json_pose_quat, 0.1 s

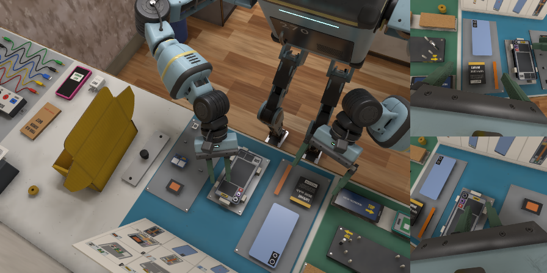R 629 -37 922, 50 34 -80, 56 -83 0, 32. L 522 189 960, 62 -14 -77, -22 -98 0, 110. Base. Camera 927 204 1836, -37 -33 -87, -50 86 -11
{"right": {"position": [0.629, -0.037, 0.922], "rotation": [0.092, -0.905, -0.279, -0.307], "gripper": 0.032}, "left": {"position": [0.522, 0.189, 0.960], "rotation": [0.040, 0.934, -0.104, 0.339], "gripper": 0.110}, "base": [0.000, 0.000, 0.000]}

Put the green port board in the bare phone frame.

{"right": {"position": [0.615, -0.049, 0.921], "rotation": [0.122, -0.866, -0.393, -0.283]}, "left": {"position": [0.523, 0.189, 0.960]}}
